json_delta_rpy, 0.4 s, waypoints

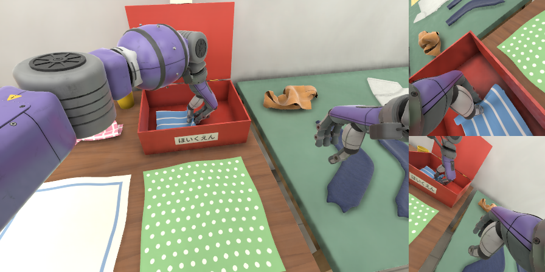R 478 -226 122, 0 0 -100, 98 17 0, 29, tips 15 25 124, 21 69 125, 4 69 125, -13 70 122. L 644 84 31, -11 45 -89, -22 86 46, 1, tips 15 -34 124, 20 -49 125, 5 -50 125, -13 -47 122. Base. Head 6 46. Camera 193 8 432, 69 7 -72, 10 -100 0

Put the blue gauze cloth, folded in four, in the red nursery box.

{"right": {"position": {"x": 0.5, "y": -0.2, "z": 0.1}, "rotation": {"roll": 0.1, "pitch": 0.3, "yaw": 0.0}, "thumb": {"thumb_x": 0.0, "thumb_y": 0.2, "thumb_z": -0.1}, "index": {"index_x": 0.0, "index_y": -0.1, "index_z": -0.1}, "middle": {"middle_x": 0.0, "middle_y": 0.1, "middle_z": 0.0}, "ring": {"ring_x": 0.0, "ring_y": 0.1, "ring_z": 0.0}}, "left": {"position": {"x": 0.2, "y": -2.0, "z": -2.0}, "rotation": {"roll": 0.2, "pitch": 0.0, "yaw": 0.0}, "grip": 0.00, "thumb": {"thumb_x": 1.2, "thumb_y": -15.4, "thumb_z": -4.9}, "index": {"index_x": -0.5, "index_y": 7.8, "index_z": -2.9}, "middle": {"middle_x": -0.4, "middle_y": 3.3, "middle_z": -1.3}, "ring": {"ring_x": 0.0, "ring_y": -0.8, "ring_z": 0.0}}}
